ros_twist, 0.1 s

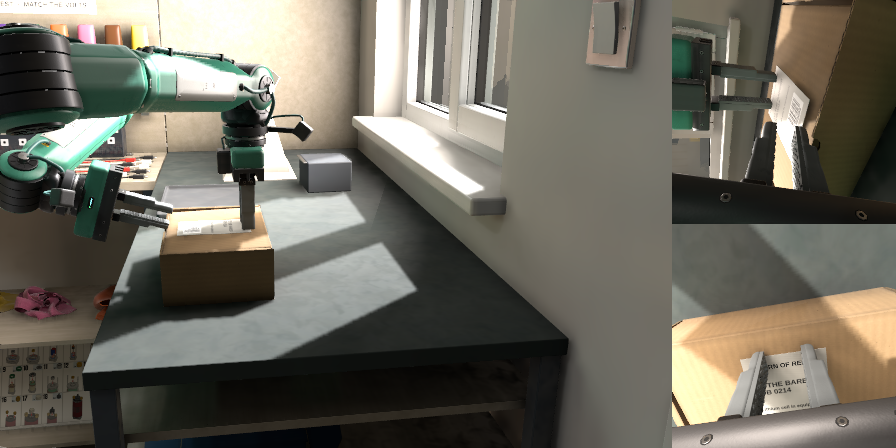R 673 -110 93, 0 0 -100, 3 -100 0, 30. L 542 -120 105, 95 8 -30, -30 -2 -95, 14. Base. Camera 635 -1148 394, 17 94 -29, 99 -17 1

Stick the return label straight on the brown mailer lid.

right_twist: {linear: {x: -0.021, y: -0.005, z: -0.009}, angular: {x: 0.00, y: 0.00, z: 0.00}}
right_gripper: {position: 0.030}
left_twist: {linear: {x: -0.038, y: -0.001, z: -0.087}, angular: {x: 0.00, y: 0.00, z: 0.00}}
left_gripper: {position: 0.030}
cmd_vel: {linear: {x: 0.000, y: 0.000}, angular: {z: 0.00}}
